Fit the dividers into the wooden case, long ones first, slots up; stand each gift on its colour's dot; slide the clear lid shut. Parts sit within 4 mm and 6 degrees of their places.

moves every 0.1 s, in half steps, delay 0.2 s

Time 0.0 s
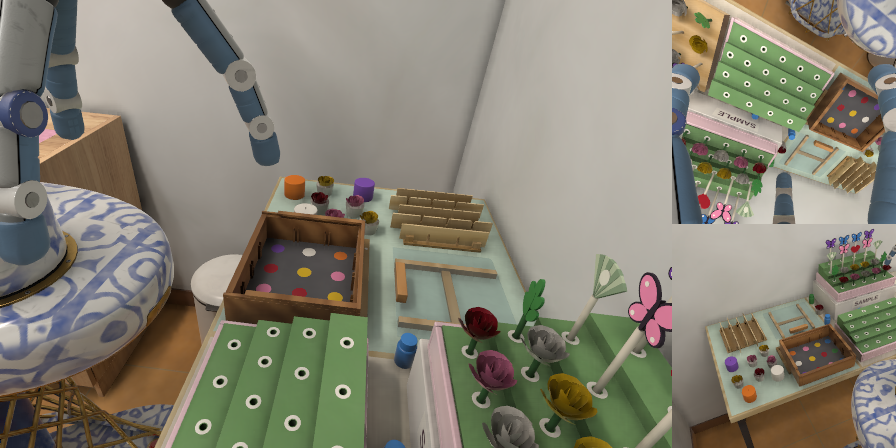C533 R469523306500600500514500599142t500418647i571541647m429541647e394454336

hold
R509500509t500506500i495497500m505497500
R523500525t500512500i490494500m510494500
R525500525t500511500i490494500m510494500
R515500514t500509499i491495499m509495499
Rt500506500i491495500m509495500
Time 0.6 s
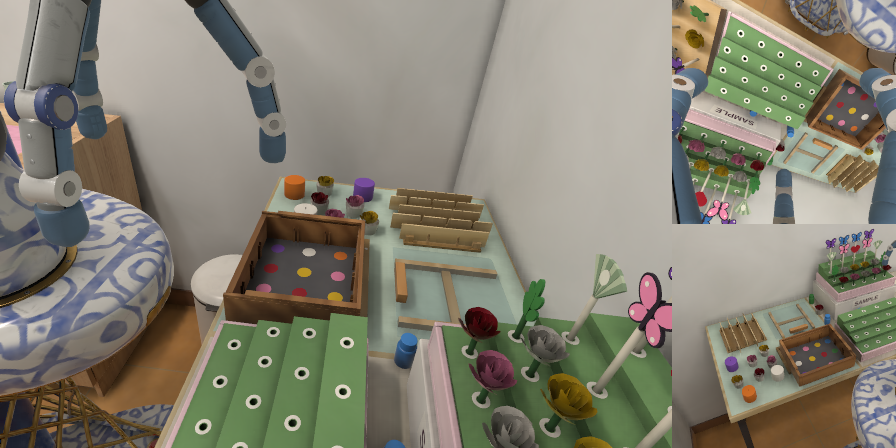C533 R472523310500600500514500599130t500427647i563536647m437536647e395454336

Rt500505500i490495500m510495500
Rt500506500i490494500m510494500
Rt500507500i490494500m510494500 B501503501
Rt500508500i490494500m510494500 B502512503
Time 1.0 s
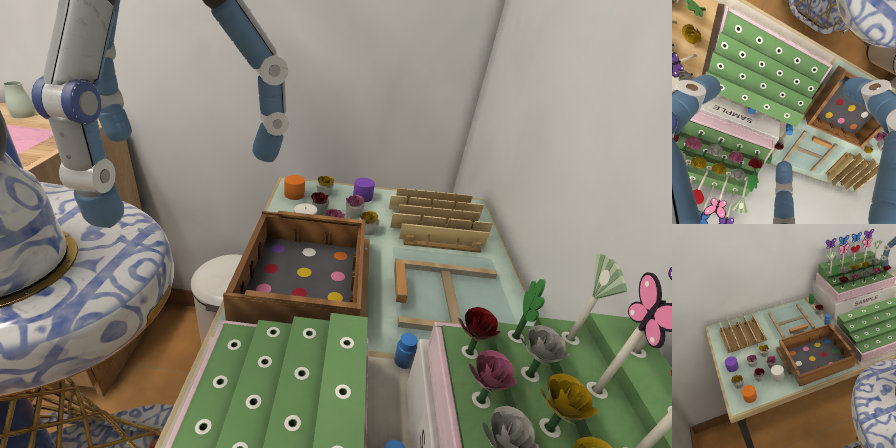C533 R473523310500600500514500599107t500435647i552530647m448530647e396454336

Rt500508500i490494500m510494500 B504525505
Rt500508500i490494500m510494500 B506537508
Rt500508500i490494500m510494500 B508545510
R500500500t500509500i489494500m511494500 B509548511
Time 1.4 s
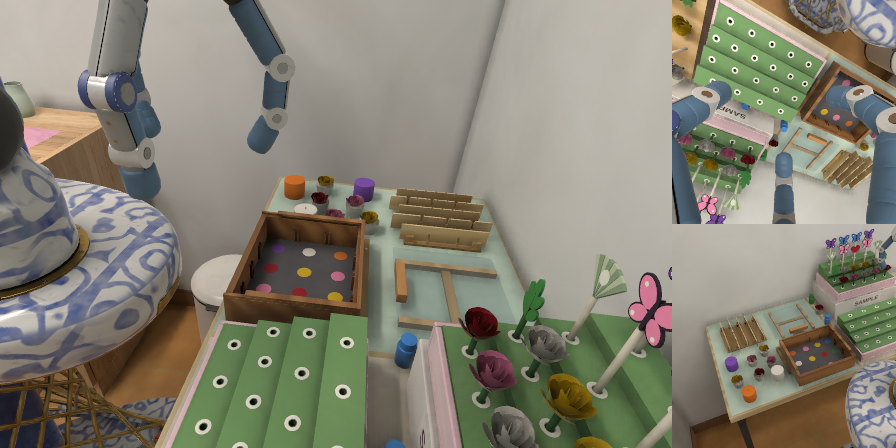C533 R475523318500600500513500599083t500445647i540523647m460523647e398454341

Rt500510500i489494500m511494500 B508545510
Rt500512500i489494500m511494500 B506537508
Rt500512500i489494500m511494500 B504524505
Rt500512500i489493500m511493500 B502510503
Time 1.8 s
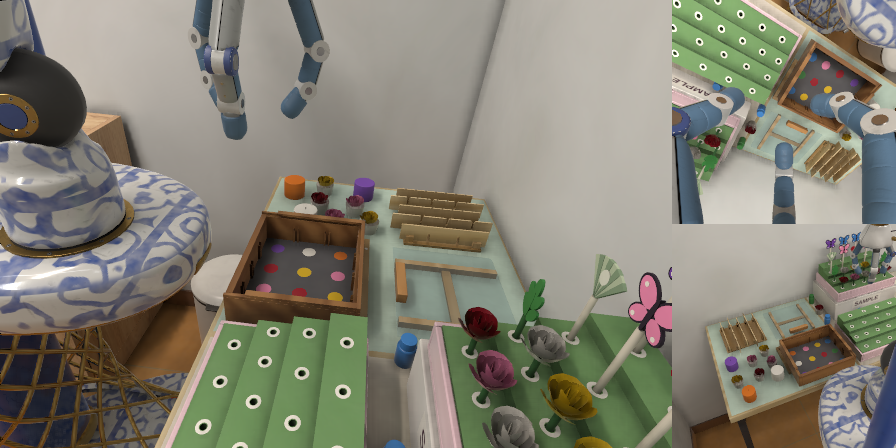C533 R482523339500600500510500599056t500456647i528516647m472516647e404454360

Rt500513500i490494500m510494500
Rt500513500i495497500m505497500
Rt500513499i496498499m504498499
Rt500503499i495497498m505497498
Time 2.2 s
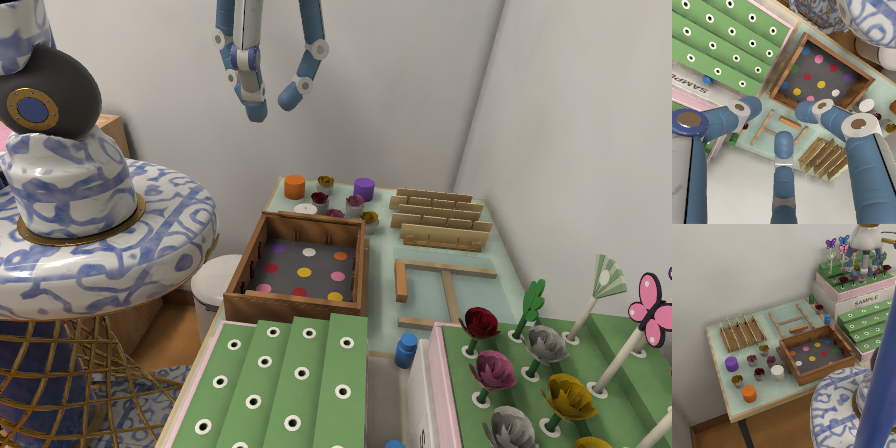C533 R483523343500600500510500600027t500472647i516509647m484509647e406454366

Rt500507496i487492493m513492493
Rt500504500i499500500m501500500
Rt500502502i503502502m497502502
Rt500500502
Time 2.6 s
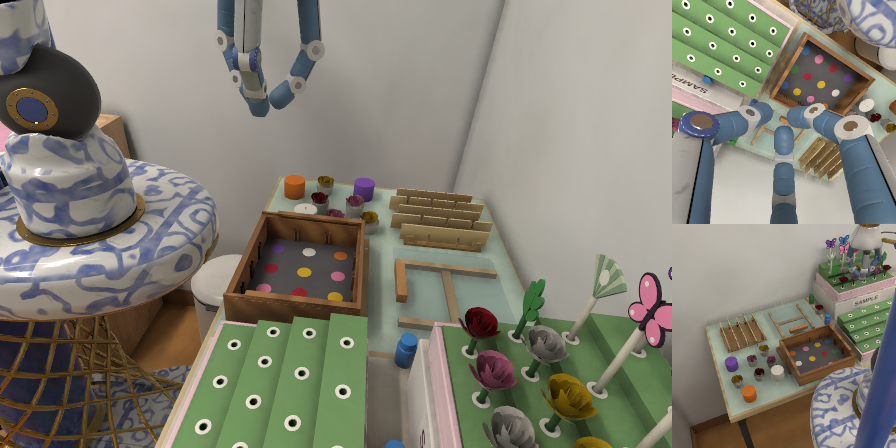C533 R483523344500600500510500600008t500482645i508504644m492504644e406454366

Rt500502499i498499499m502499499
Rt500502500i501501500m499501500
R509508509
R525522524
R542538543
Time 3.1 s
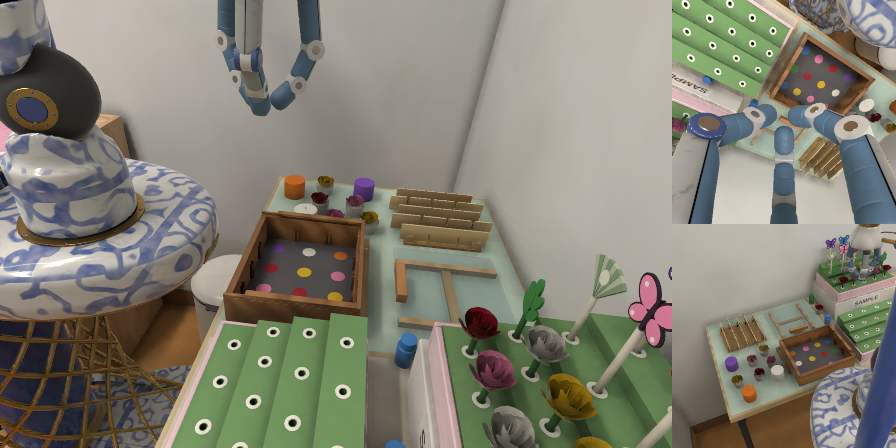C533 R483523344500600500510500600012t500484646i511507646m489507646e406454366

R556550557
R565558565
R568562570
R568562570500498498500
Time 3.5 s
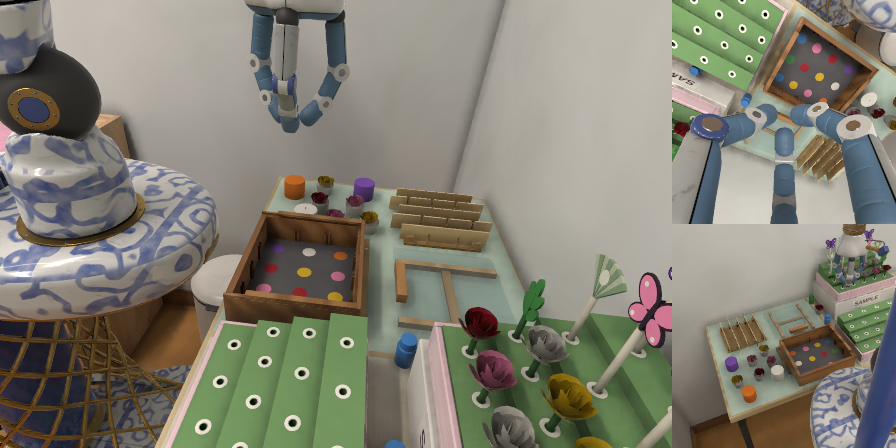C533 R491530352500600500509500600014t500485647i513508646m487508646e414453368

R568560568
R568560568
R568560570
R568562570502500498500
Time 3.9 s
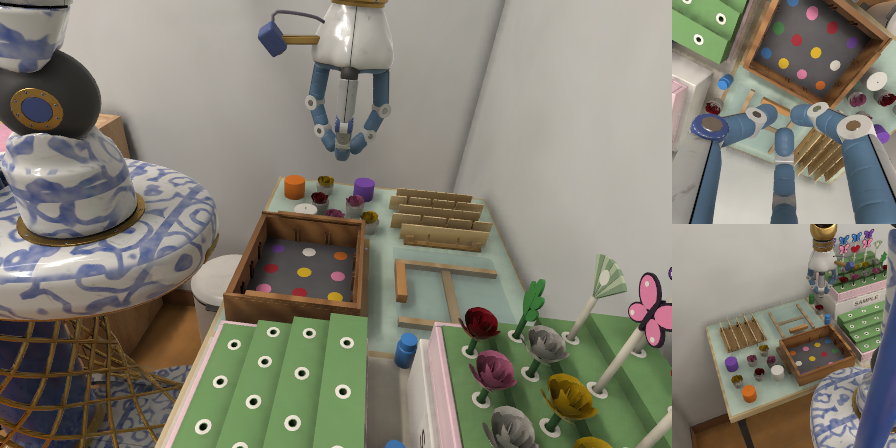C533 R506543366499600499509501600014t500485647i513508646m487508646e430455375

R568562568
R568562568
R566560569500498498500
R568560570
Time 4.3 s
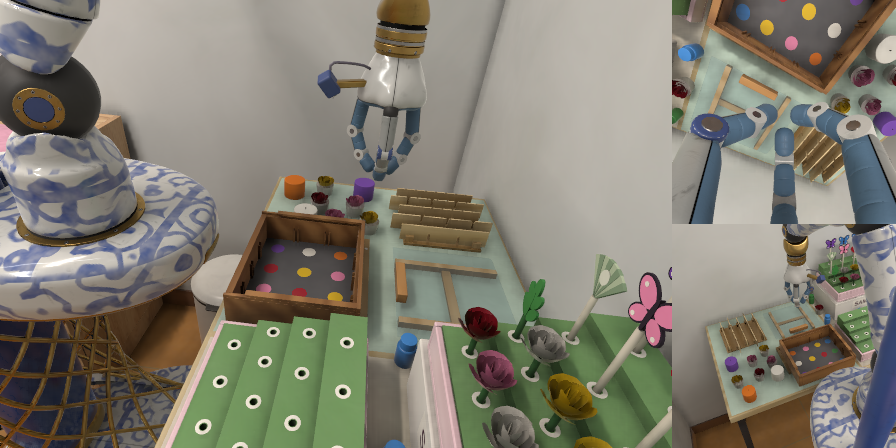C533 R520556381499600500508500600014t500485647i513508646m487508646e447460383

R570560570e568556545
R568562570e566562545
R568562568e563566538
R568560568e561570534
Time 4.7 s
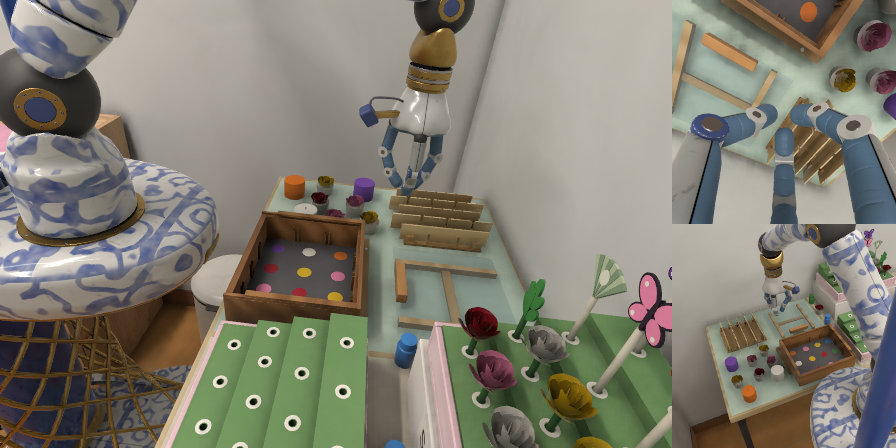C533 R534569395499600499508501600014t500485647i513508646m487508646e462471392

R567558565502498498500e557576533
R558552558
R545540546
R528524527
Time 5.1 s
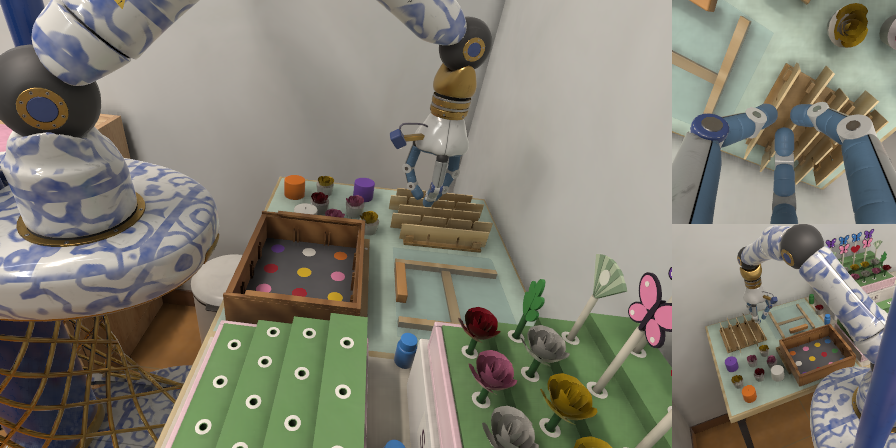C533 R548582409499600500507501600014t500485647i513508646m487508646e476486400

R512508512
hold
hold
hold
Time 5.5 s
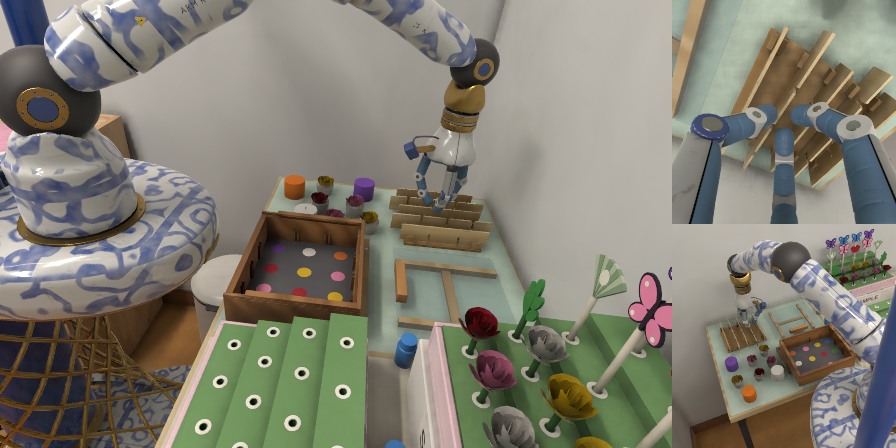C533 R555588416499600500507500600014t500485647i513508646m487508646e481495403

hold
hold
R502498498
hold
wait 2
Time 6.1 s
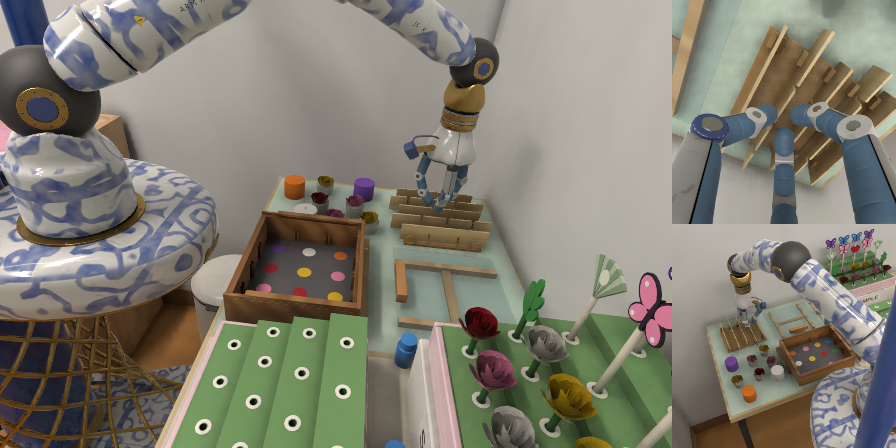C533 R555588416500600500507500600014t500485647i513508646m487508646e481495403

R504516503
R507532505498500500500
R509538506
R506532503t500503500i498499500m502499500
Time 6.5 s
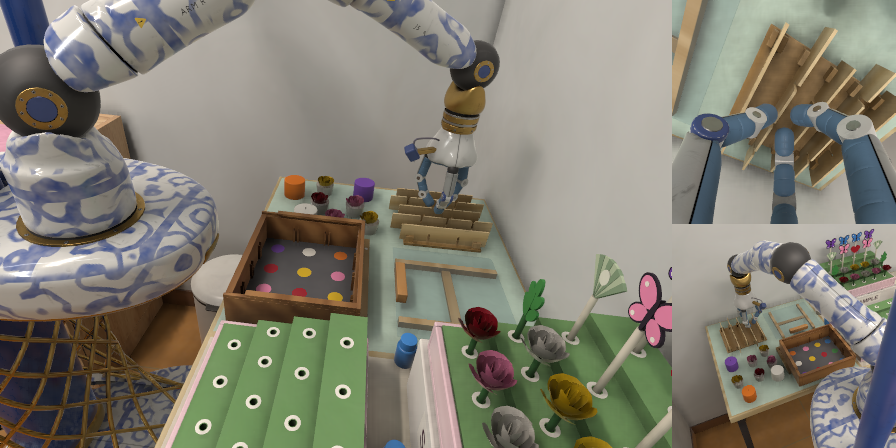C533 R556590416500600500507500600014t500485647i513508646m487508646e482496403

R500528500t500505500i497498500m503498500
R500522500t500505500i496497500m504497500
R500514500t500505500i496497500m504497500
Rt500501500i496497500m504497500
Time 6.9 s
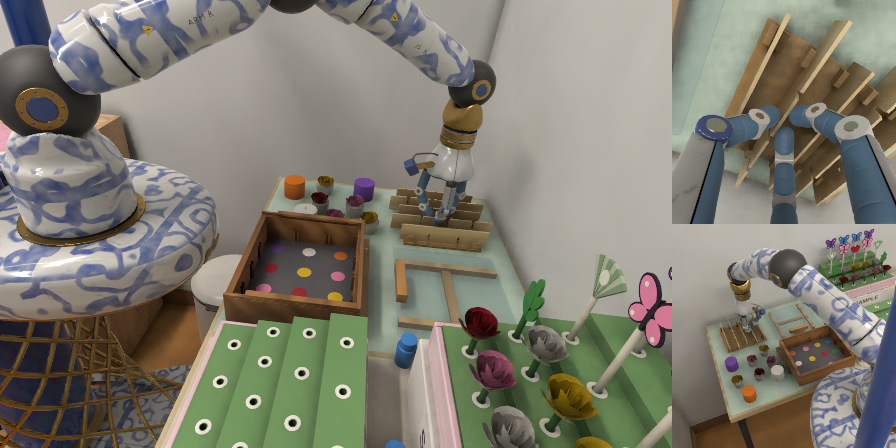C533 R556597417499600499507501600009t500488647i511507646m489507646e484501404

Ri496497500m504497500
Ri495497500m505497500
Rt500506497i495497497m505497497
Rt500515493i485491489m515491489
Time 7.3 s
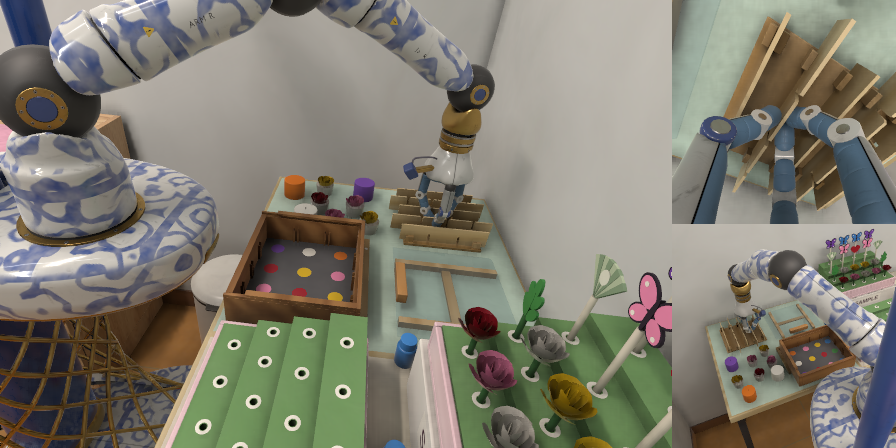C533 R557598417500600499507501600004t500489647i508505647m492505647e484502404

Rt500523486i476485479m524485479
R500498500t500524485i474484477m526484477
R500490500i474484477m526484477
R500476500
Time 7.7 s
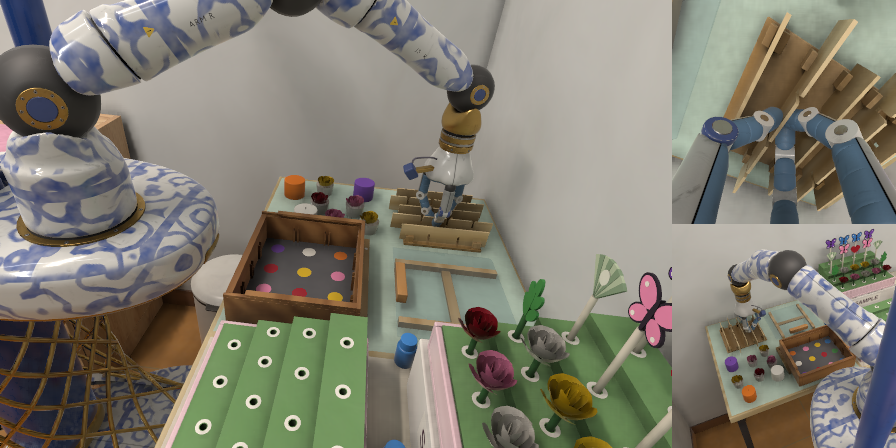C533 R557598417500600499507501600000t500491646i505504646m495504646e484502404

R500462500
R500452500
R491446494500506500500
R474446486500516500500
